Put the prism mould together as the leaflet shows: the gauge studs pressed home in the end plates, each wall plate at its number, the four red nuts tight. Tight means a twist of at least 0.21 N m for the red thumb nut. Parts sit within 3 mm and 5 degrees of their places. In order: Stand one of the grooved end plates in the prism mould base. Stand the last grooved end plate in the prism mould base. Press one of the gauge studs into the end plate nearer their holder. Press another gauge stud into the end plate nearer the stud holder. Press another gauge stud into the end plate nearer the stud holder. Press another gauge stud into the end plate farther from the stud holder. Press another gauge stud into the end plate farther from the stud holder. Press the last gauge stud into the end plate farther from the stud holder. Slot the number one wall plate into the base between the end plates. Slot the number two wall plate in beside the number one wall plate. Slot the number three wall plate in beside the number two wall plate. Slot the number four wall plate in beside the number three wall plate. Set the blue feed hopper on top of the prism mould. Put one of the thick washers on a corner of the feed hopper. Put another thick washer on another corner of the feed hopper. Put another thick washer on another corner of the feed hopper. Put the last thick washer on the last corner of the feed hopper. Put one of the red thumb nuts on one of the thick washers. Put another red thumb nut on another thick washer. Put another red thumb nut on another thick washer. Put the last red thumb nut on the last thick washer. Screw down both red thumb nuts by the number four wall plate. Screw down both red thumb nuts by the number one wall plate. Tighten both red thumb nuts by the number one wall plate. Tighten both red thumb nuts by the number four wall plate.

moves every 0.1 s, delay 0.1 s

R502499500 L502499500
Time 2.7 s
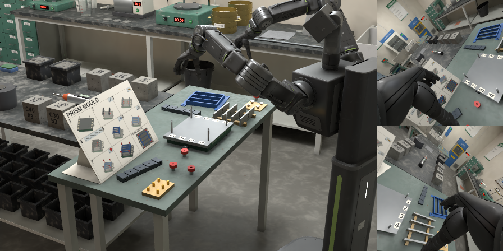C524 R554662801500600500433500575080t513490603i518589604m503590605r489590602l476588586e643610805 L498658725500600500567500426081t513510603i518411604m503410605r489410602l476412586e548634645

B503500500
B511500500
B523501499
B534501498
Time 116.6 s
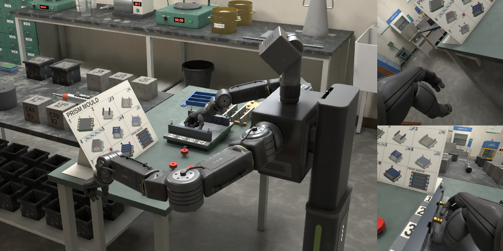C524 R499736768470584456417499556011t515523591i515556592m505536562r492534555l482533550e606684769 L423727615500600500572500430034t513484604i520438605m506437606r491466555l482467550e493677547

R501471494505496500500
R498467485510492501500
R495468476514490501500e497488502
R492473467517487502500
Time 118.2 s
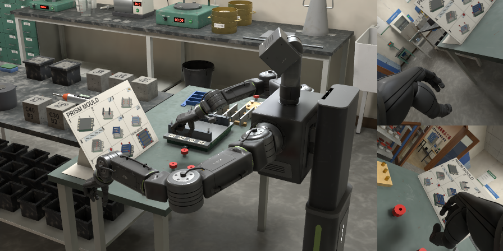C524 R487722720473595512404474487011t515523591i515556592m505536562r492534555l482533550e579683767 L423727615500600500572500430034t513484604i520438605m506437606r491466555l482467550e493678547

R489500451520485503500
R489503452520485503500
R490507454519485502500
R490513455519485502500
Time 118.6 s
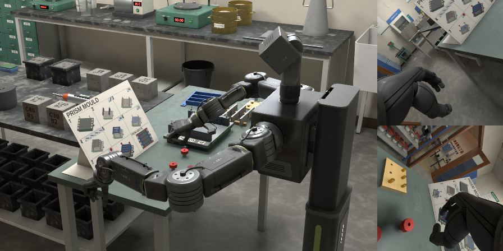C524 R482722705467590529409477466011t515523591i515556592m505536562r492534555l482533550e564683761 L423727614500600500572500430034t513484604i520438605m506437606r491466555l482467550e493677547

R491518456519485502500
R491521457519485502500e460505471
R492523458520485502500
R492523459520484502500
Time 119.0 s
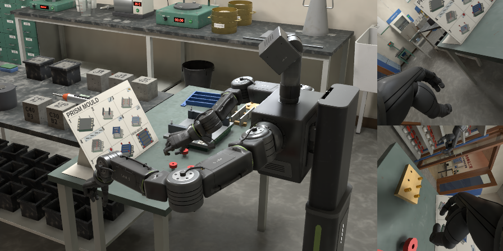C524 R478729691459581542417486446011t515523591i515556592m505536562r492534555l482533550e550685751 L423727614500600500572500430034t513484604i520438605m506437606r491466555l482467550e493677547

R492524459519485503500
R493523463517486502500
R495523468515488502500
R497519478510491501500
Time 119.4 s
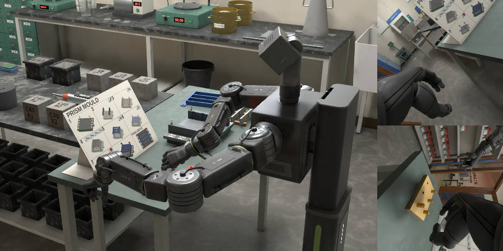C524 R476736679451572550426496433011t515523591i515556592m505536562r492534555l482533550e542687743 L423727614500600500572500430034t513484604i520438605m506437606r491466555l482467550e493677547

R498514487506495501500e490504486
R500508494
hold
hold
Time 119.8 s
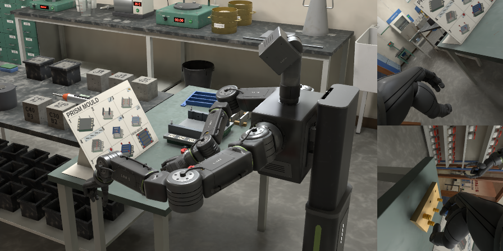C524 R474740675447567552430500429011t515523591i515556592m505536562r492534555l482533550e538689737 L423727614500600500572500430034t513484604i520438605m506437606r491466555l482467550e493677547

hold
R501503501500499500500
R501507501
R501511501
R502513501
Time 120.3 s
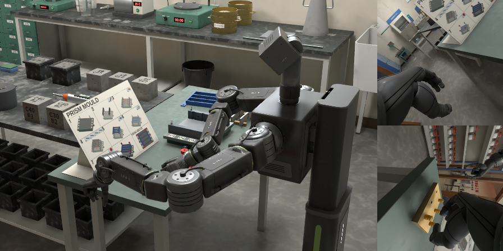C524 R474742675447567552431500428011t515523591i515556592m505536562r492534555l482533550e538690737 L423727614500600500572500430034t513484604i520438605m506437606r491466555l482467550e493677547

R502512500
R502509500t500503500i500497500
R501505500t500505500i500495500
Ri501495500
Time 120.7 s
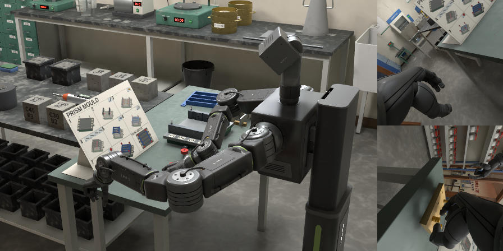C524 R475746675447567551431500428008t515524591i515554592m505536562r492534555l482533550e539693737 L423727614500600500572500430034t513484604i520438605m506437606r491466555l482467550e493677547

Ri501495500
Ri501495500
Rt500501500i500495500
Rt500502500i500495500
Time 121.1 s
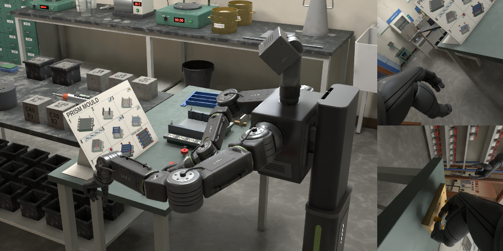C524 R474746675447567551431500428002t515528591i516549592m505536562r492534555l482533550e539693737 L423727614500600500572500430034t513484604i520438605m506437606r491466555l482467550e493677547

Rt500500499i500498499
Rt500504497i501496497m500500499r500500499l500500499
Rt501507496i502494495m500500497r500500497l501500498
Ri501494496
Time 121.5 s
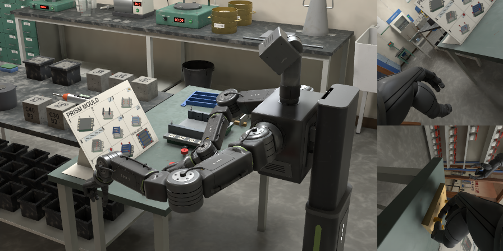C524 R474746675447567551431500428001t515527590i515546592m506536562r492534555l482533550e539693737 L423727614500600500572500430034t513484604i520438605m506437606r491466555l482467550e493677547

Rt501509496i501492495m500500497l501500498
R502497501t501510495i501491494m500500497r500500498l500500498
R502491501t501511495i502489494r500500498l500500498
R502483501m500500497r500500498l500500498
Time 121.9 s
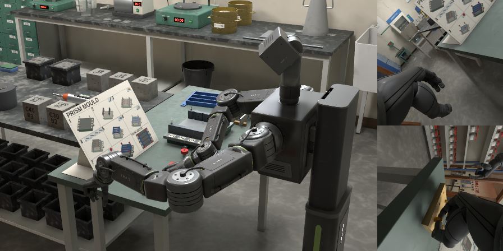C524 R474746675447567551431500428000t515529590i518547591m506537557r492534551l482533547e539692737 L423727614500600500572500430034t513484604i520438605m506437606r491466555l482467550e493677547

R503473503497502500500r500500498l500500498e500484506
R504464507494504499500m500500498r500500498e503479511
R505457513489508499500e508477517
R507454518485510498500t502511494m500501498r500501499l500501498
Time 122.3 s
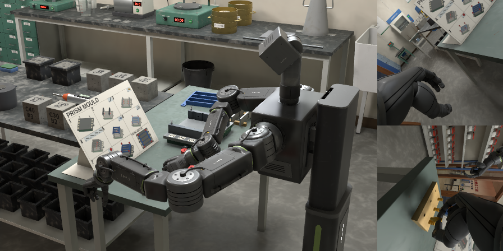C524 R475737676448570550429498430000t514529590i517546592m506537555r492533549l482533545e540686740 L423727614500600500572500430034t513484604i520438605m506437606r491466555l482467550e493677547

R509457524481512497500
R512464531479513497500
R515474538479514497500t503511494r499501499l500501499
R518484544479514497500
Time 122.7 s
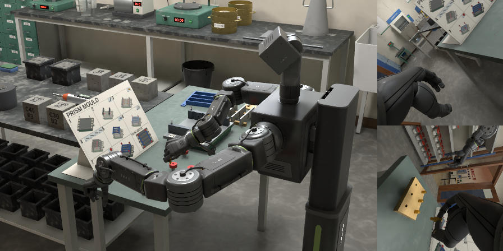C524 R478724684457581540420486442000t514529590i517546592m506537553r492534548l482534543e548682750 L423727614500600500572500430034t513484604i520438605m506437606r491466555l482467550e493677547

R519492549479514497500
R520497551479514497500e553502533
R520498552479514497500r500501499
R521499552479514497500
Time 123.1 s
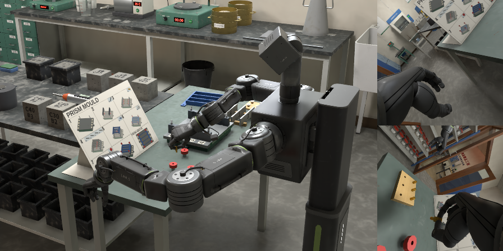C524 R484721699466590525411477460000t515529590i517546592m506538553r491535547l482535543e566683761 L423727614500600500572500430034t513484604i520438605m506437606r491466555l482467550e493677547

R521499553479514497500
R521499553479514497500
R521499553479514497500
R521499553479514497500
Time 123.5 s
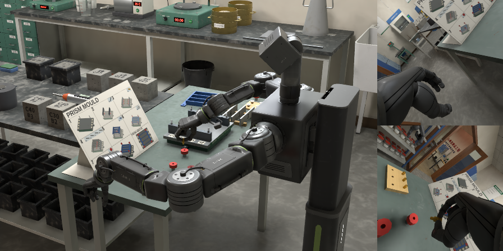C524 R491721716472596507405473481000t515529590i517546592m506538553r491536547l482535542e585683768 L423727614500600500572500430034t513484604i520438605m506437606r491466555l482467550e493677547

R522499552479514497500
R522499552479514497500e548489503
R522499552479514497500
R521499553479515497500
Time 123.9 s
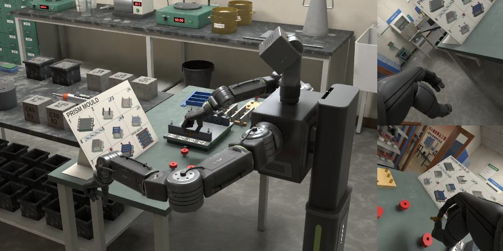C524 R498721733475596488403475503000t515529590i517546592m506538553r491536547l482535542e602680769 L423727615500600500572500430034t513484604i520438605m506437606r491466555l482467550e493677547

R521500553479515496500
R521500552479514496500
R521503551479514497500
R520508548479514497500
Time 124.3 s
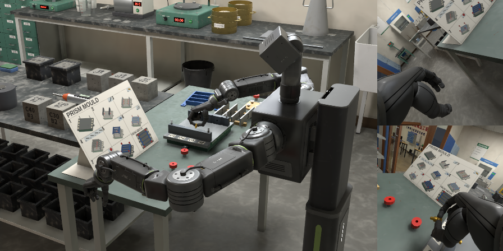C524 R505721750475592469405483524000t515529590i517546592m506538553r491536547l482535542e613678768 L423727615500600500572500430034t513484604i520438605m506437606r491466555l482467550e493677547

R518517543479514497500
R516527536480513497500
R512533527483512498500
R507534517486510498500
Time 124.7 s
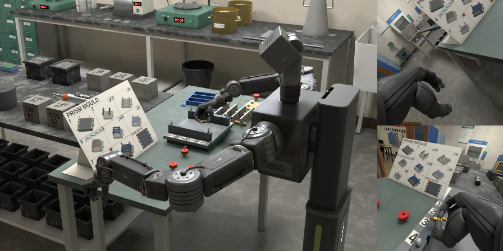C524 R510727763472583452409494542000t515529590i517546592m506538553r491536547l482535542e617679767 L423727615500600500572500430034t513484604i520438605m506437606r491466555l482467550e493677547

R503530507491507499500
R500522500
R500514497
hold
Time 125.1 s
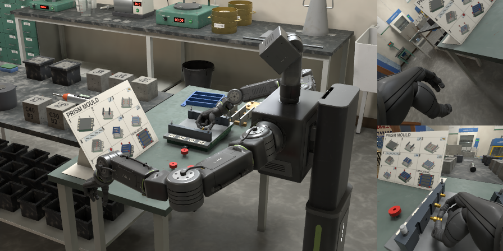C524 R511737766469578445413500548000t515529590i517546592m506538553r491536547l482535542e616682767 L423727615500600500572500430034t513484604i520438605m506437606r491466555l482467550e493677547

hold
hold
hold
hold
hold
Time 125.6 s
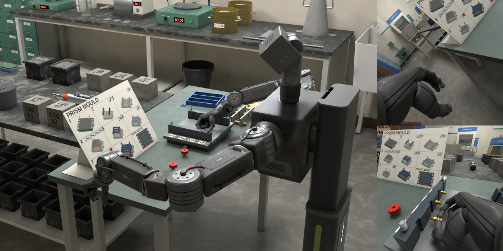C524 R511738765469578446413500549000t515529590i517546592m506538553r491536547l482535542e616682767 L423727615500600500572500430034t513484604i520438605m506437606r491466555l482467550e493677547

R500499499500501500500
R500499498501502499500
R500500497502505499500
R500500496502506499500
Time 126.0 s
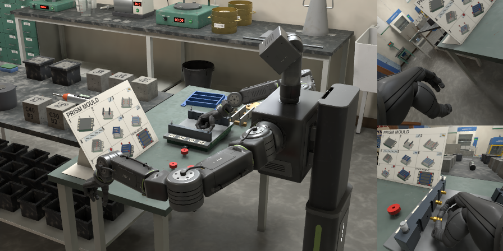C524 R511738765469579447414500551000t515529590i517546592m506538553r491536547l482535542e616682767 L423727615500600500572500430034t513484604i520438605m506437606r491466555l482467550e493677547

R499499495502506499500
R499499495502505499500
R499498495t503511495i502488492
R499499496
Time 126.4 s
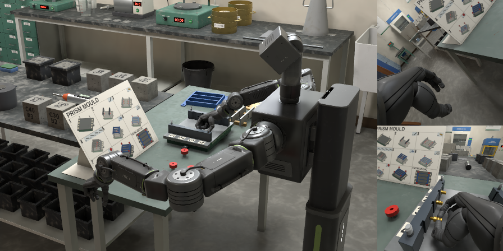C524 R510738764467580451417500556000t515529590i516546592m506538553r491536547l482535542e616681767 L423727615500600500572500430034t513484604i520438605m506437606r491466555l482467550e493677547

R499500496
Rt503512494i503490493
R499500497
hold
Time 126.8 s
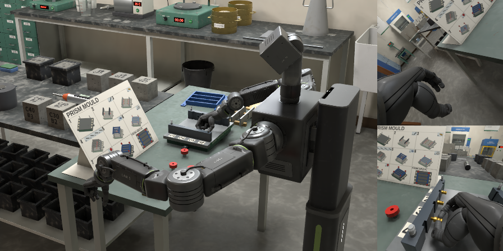C524 R510738763466580451417500556000t515529590i516545592m506537553r491536547l482535542e616681768 L423727615500600500572500430034t513484604i520438605m506437606r491466555l482467550e493677547

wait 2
Rt503517490i503485489l500500501
Rt504520487i505482486
R499499497t504522487
Ri505481485
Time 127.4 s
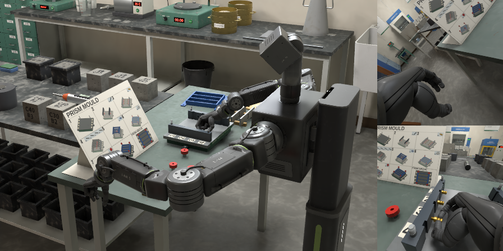C524 R510738763466580451417500556000t515529590i516545592m506537553r491536547l481535543e616681768 L423727615500600500572500430034t513484604i520438605m506437606r491466555l482467550e493677547

R498499495
R497499494
R497499492e496499501
R496499491e496499501
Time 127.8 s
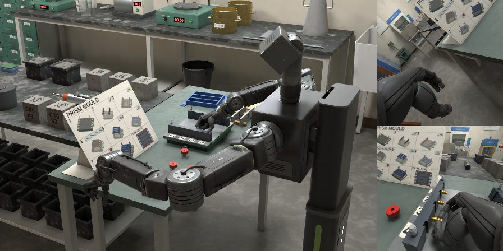C524 R510738763466580451417500556000t515529591i516546592m506537553r491536547l481535543e616681768 L423727615500600500572500430034t513484604i520438605m506437606r491466555l482467550e493677547

Re496499501
R496499492
hold
hold
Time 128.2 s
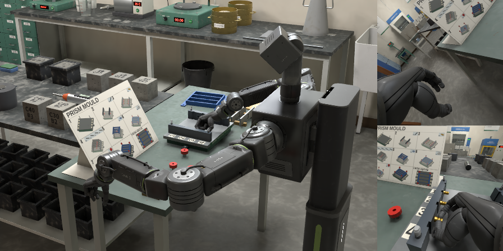C524 R509738761466580451417500556000t514529590i516546592m506537553r491536547l481535543e615681768 L423727615500600500572500430034t513484604i520438605m506437606r491466555l482467550e493677547

hold
hold
R499499496
R500499498
R500499499
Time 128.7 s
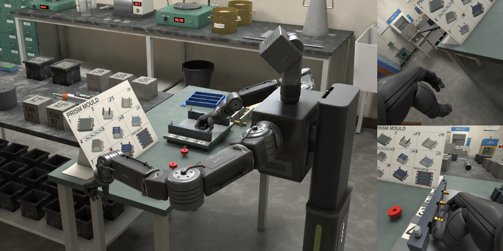C524 R509738761466580451417500556000t514529590i516546592m506537553r491536547l481535543e615681768 L423727615500600500572500430034t513484604i520438605m506437606r491466555l482467550e493677547

R501499500t504516491i504484489
Rt501506498i501494497
R500499500t500499500i500501500
Rt500499500
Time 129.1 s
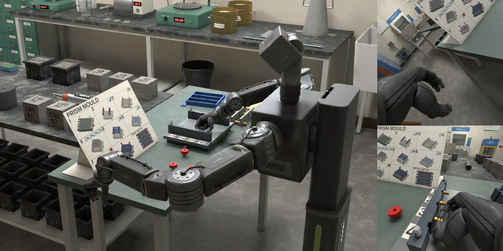C524 R509738762466580451417500556000t514529591i515546592m506537553r491536547l481535543e615681768 L423727615500600500572500430034t513484604i520438605m506437606r491466555l482467550e493677547

Rt500498500i500502500
Rt500498500i499502500
R501500500t500495499i499507499m500500501r500499501l500500501
Rt500492501i499508500m500499505r500498503l500500502
Rt500495500i499506499m500500505r500499505l501498504
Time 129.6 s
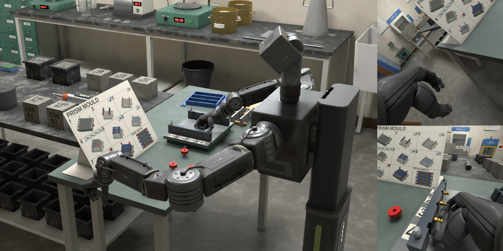C524 R509738762466580451417500556007t514524590i515552592m506537553r491535547l481535544e615681768 L423727615500600500572500430034t513484604i520438605m506437606r491466555l482467550e493677547

Rt501500500m500500505r500499503l501499503
Rm500500505r500500502l501498503
Rt500502500r500500502l501499502
Rl500499502
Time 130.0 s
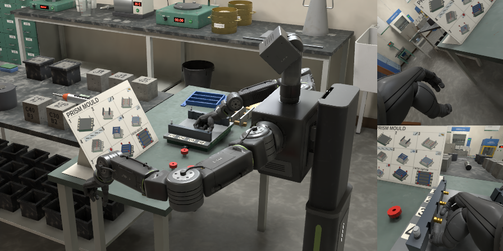C524 R509738762466580451417500556011t515522591i514556591m506537561r492534552l482533548e615681768 L423727615500600500572500430034t513484604i520438605m506437606r491466555l482467550e493677547

Rr500500502
Rr500500502l500500501
Rm500500501l500500501
Rr500500502
R501497499
R501493500
R502486502501499499500
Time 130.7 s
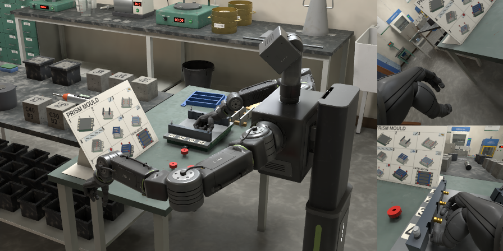C524 R509737762466580451417500556010t514523591i514556591m506537562r492534555l482532550e615681768 L423727615500600500572500430034t513484604i520438605m506437606r491466555l482467550e493677547

R503480506503498498500
R505475512507496497500
R508474518511493495500
R511474524515491494500
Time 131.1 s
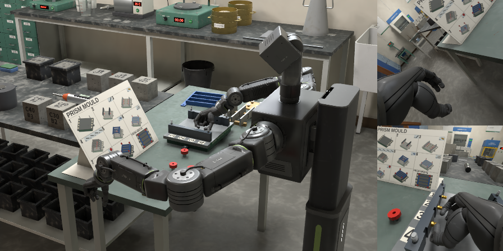C524 R510731764470584454416499554010t514523591i514556591m506537563r492534556l482532550e617678767 L423727615500600500572500430034t513484604i520438605m506437606r491466555l482467550e493677547

R512475527517490493500
R513476530518490492500
R513477531518490491500
R513477531518489491500
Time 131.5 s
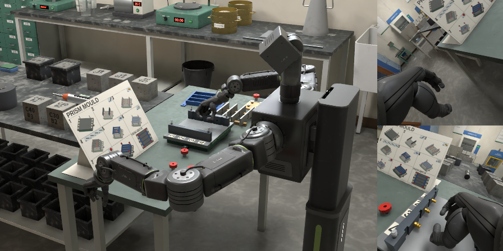C524 R514724774481593468410497544010t514523591i514556591m506537563r492534556l482532550e618676767 L423727615500600500572500430034t513484604i520438605m506437606r491466555l482467550e493677547

R513477530518489492500
R513478529518490492500
R513479528517490492500
R511483524515492493500
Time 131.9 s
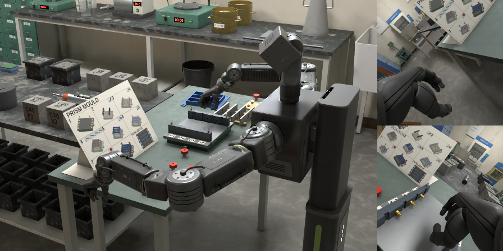C524 R518717784492598484406498533010t514523591i514556591m506537563r492534556l482532550e617675768 L423727615500600500572500430034t513484604i520438605m506437606r491466555l482467550e493677547

R508487518512494495500
R505491511508496497500
hold
R502497502502499499500
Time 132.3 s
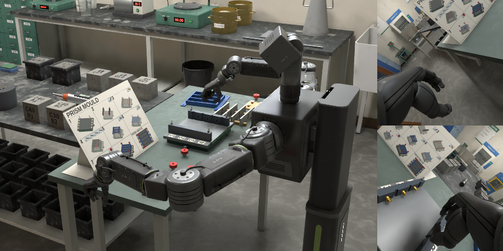C524 R521712791499600499403500525010t514523591i514556591m506537563r492534556l482532550e617674768 L423727615500600500572500430034t513484604i520438605m506437606r491466555l482467550e493677547

hold
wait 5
R500500499
hold
hold
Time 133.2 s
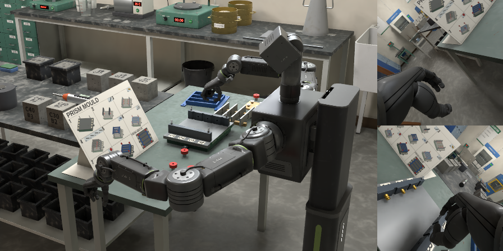C524 R521712792500600500403500524010t514523591i514556591m506537563r492534556l482532550e616674768 L423727615500600500572500430034t513484604i520438605m506437606r491466555l482467550e493677547

hold
hold
B500495500
B500485500
B500474500
